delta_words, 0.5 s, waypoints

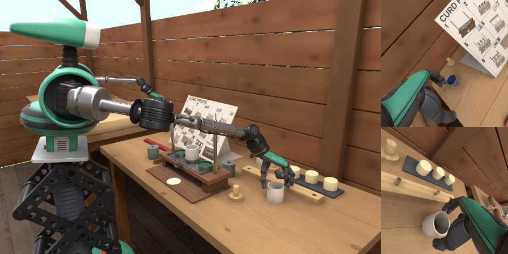R 294 494 906, 1 99 -17, 99 1 11, 70, tips 15 4 124, 24 89 126, 6 90 126, -10 40 66, -21 39 60. L -199 401 1691, 0 100 0, -97 0 -22, 69, tips 15 -5 125, 23 -89 125, 6 -89 126, -10 -40 66, -22 -39 59. Base. Camera 553, -1 28 96, 100 3 0

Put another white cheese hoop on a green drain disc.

R down 10 near 1 tipaway 0 close 8t500505500i500496500m500495500r500500500l500500500 L left 1 up 1 close 1t500500500i501500500m500500500r500501499l501500500 B500500500
